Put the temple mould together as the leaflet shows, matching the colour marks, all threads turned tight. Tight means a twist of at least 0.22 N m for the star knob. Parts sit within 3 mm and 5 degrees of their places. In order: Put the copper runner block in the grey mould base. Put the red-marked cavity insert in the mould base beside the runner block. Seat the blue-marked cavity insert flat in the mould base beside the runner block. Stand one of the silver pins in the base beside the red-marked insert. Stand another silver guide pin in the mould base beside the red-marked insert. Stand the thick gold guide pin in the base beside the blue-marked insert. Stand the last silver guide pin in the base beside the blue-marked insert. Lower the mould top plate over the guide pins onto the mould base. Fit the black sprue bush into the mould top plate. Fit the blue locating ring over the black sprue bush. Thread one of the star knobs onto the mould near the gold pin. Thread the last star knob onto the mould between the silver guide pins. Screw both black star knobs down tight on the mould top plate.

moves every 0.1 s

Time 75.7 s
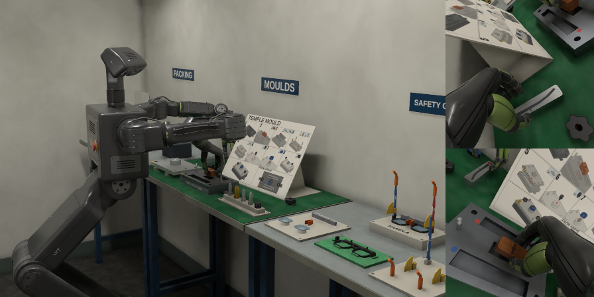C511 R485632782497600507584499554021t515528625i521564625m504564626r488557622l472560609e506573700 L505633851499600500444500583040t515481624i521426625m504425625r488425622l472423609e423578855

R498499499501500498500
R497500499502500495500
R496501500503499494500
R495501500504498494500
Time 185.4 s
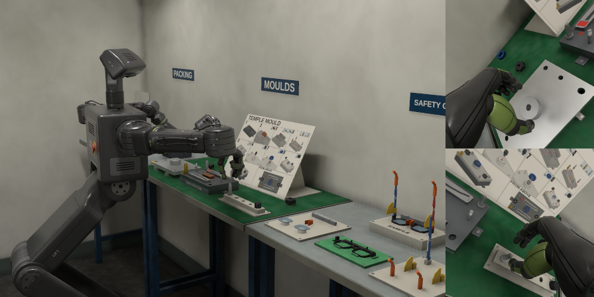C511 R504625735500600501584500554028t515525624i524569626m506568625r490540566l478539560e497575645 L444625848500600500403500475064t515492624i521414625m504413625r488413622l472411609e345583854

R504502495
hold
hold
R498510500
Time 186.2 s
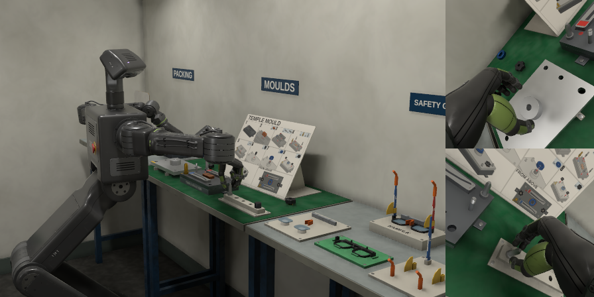C511 R504635734500600501584500554018t515529624i524562625m506563625r490540566l478539560e497580644 L444625848500600500403500475064t515492624i521414625m504413625r488413622l472411609e345583854

Rt500504500i500494500m500495500
Rm500495500
Rt499504500i500495500m500495500
Rt499504500i500494500m500495500
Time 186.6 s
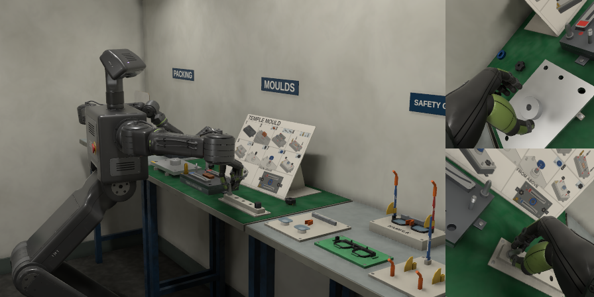C511 R504635734500600501585500553008t515533624i524556626m506557625r490540566l478539560e497580644 L444625848500600500403500475064t515492624i521414625m504413625r488413622l472411609e345583854

Rt500504500i500494500m500495500
Rt500499500i499499499m500495500
Rt501504499i499497498m500498499
Rt501509497i498496498m499498498r500501498l501500498
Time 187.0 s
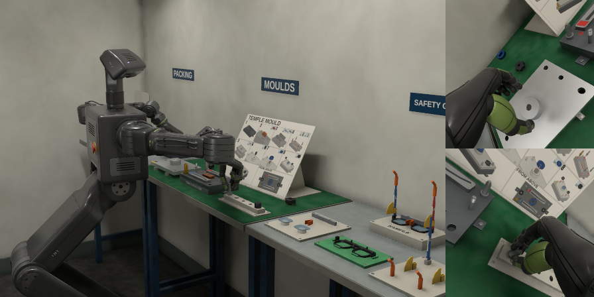C511 R504635734500600501585500553005t515533625i524553625m507554626r490540566l478539560e497580644 L444625848500600500403500475064t515492624i521414625m504413625r488413622l472411609e345583854

Rt502513496i499495498m499498497r500500497
Rt501510497m500498498l501500497
Rt501508498i499494498m500497499r500500497l501500497
R500498499r500500497
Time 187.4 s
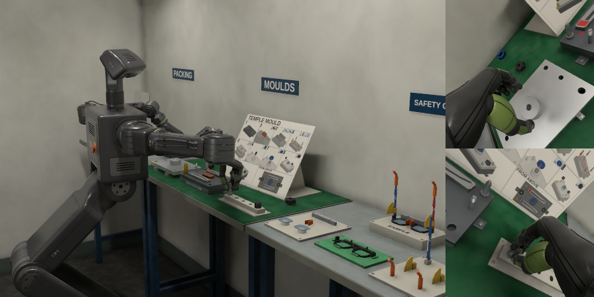C511 R504635734500600501584500553003t514536624i524553626m506555625r490540562l479539556e497580644 L444625848500600500403500475064t515492624i521414625m504413625r488413622l472411609e345583854

R500493499t501508498m500496499r500500497l501500498
R499486501m500496498r500500497l500500498
R495481506t501509497l500500498
R488478513r500501497l500500498
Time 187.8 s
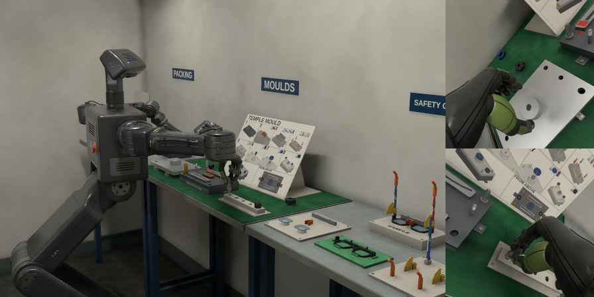C511 R502629736500600501585500553003t514536624i524553626m506554625r490540559l479539554e497578645 L444625848500600501403500475064t515492624i521414625m504413625r488413622l472411609e345583854

R479481525499500499500t502510497i498494498l500501498e518485535
R472486534t502511497m499495498e521484553
R469493538r499501499e519490561
R470499537l500501499e514493560
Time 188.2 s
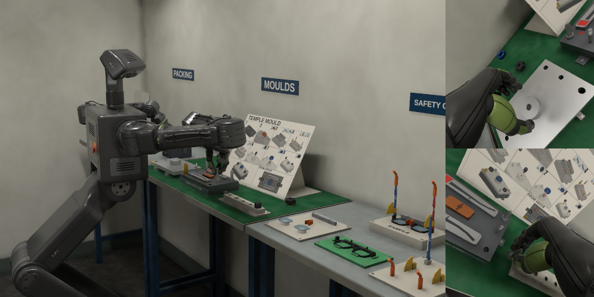C511 R490624751501600500585500553002t515536624i524553626m506554625r490541557l479540552e505572666 L444625848500600500403500475064t515492624i521414625m504413625r488413622l472411609e345583854

R476503528r500501499
R484505517
R492504507
Ri498493497r500501499l500501499
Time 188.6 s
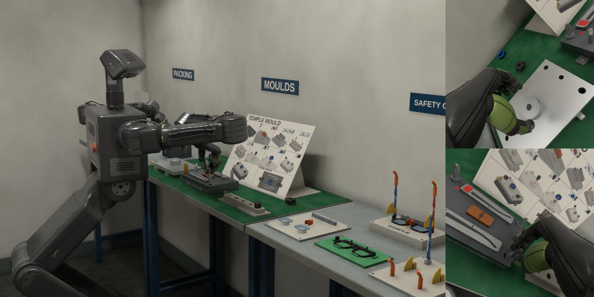C511 R484626758500600500585500553002t515536624i524553626m506554625r490542556l478541551e507572681 L444625848500600500403500475064t515492624i521414625m504413625r488413622l472411609e345584855

hold
hold
R500499500
R500501500501500500500
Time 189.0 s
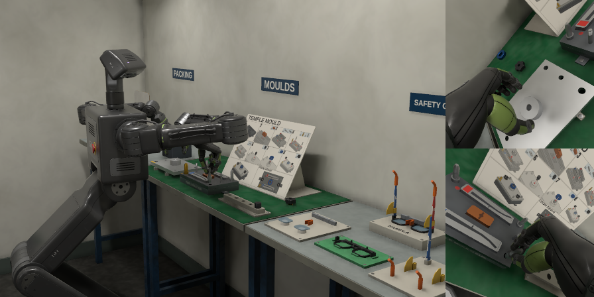C511 R484626758500600500585500553002t515536624i524553625m506554625r490542556l478542550e507572681 L444625848500600500403500475064t515492624i521414625m504413625r488413622l472411609e345584855

R500502500
R501503499501500500500
R501503499
R501502499
